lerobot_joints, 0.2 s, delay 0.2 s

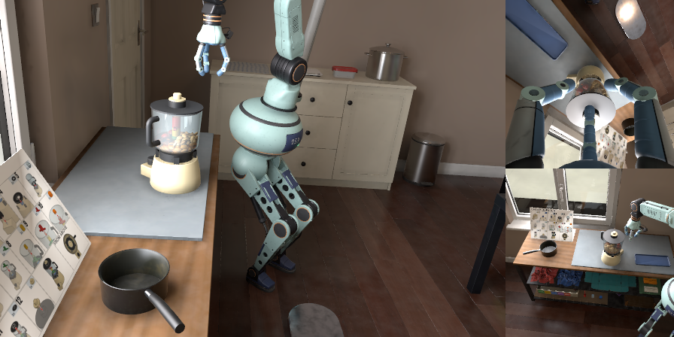R joints 98 20 86 11 76 -67, -55 -504 385, 0 -1 -100, 83 -55 1, 50, tips 0 -33 147, 29 17 146, -28 16 146. Torso joints 206. Base. Camera 926 -1697 694, -50 77 -39, 82 57 9
{"j1.pos": 97.9, "j2.pos": 19.8, "j3.pos": 85.7, "j4.pos": 10.7, "j5.pos": 75.6, "j6.pos": -67.2, "grip.pos": 35, "thumb_x.pos": 0.0, "thumb_y.pos": -33.3, "thumb_z.pos": 146.7, "index_x.pos": 29.0, "index_y.pos": 16.8, "index_z.pos": 146.3, "middle_x.pos": -28.4, "middle_y.pos": 16.0, "middle_z.pos": 146.4, "t1.pos": 206.5, "forward.pos": 0.0, "left.pos": 0.0, "turn_left.pos": 0.0}

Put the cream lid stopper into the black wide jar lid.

{"done": true}
